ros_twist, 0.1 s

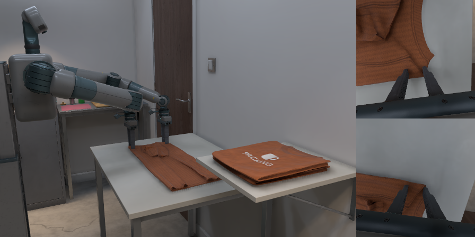R 547 167 819, 0 -5 -100, 0 100 -5, 42. L 767 166 819, 0 -5 -100, 0 100 -5, 41. Base. Camera 55 -1622 1411, 40 89 -23, 91 -41 -1

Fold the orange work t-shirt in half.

right_twist: {linear: {x: -0.002, y: -0.005, z: -0.016}, angular: {x: 0.00, y: 0.00, z: 0.00}}
right_gripper: {position: 0.042}
left_twist: {linear: {x: 0.005, y: -0.003, z: -0.012}, angular: {x: 0.00, y: 0.00, z: 0.00}}
left_gripper: {position: 0.041}
cmd_vel: {linear: {x: 0.000, y: 0.000}, angular: {z: 0.00}}
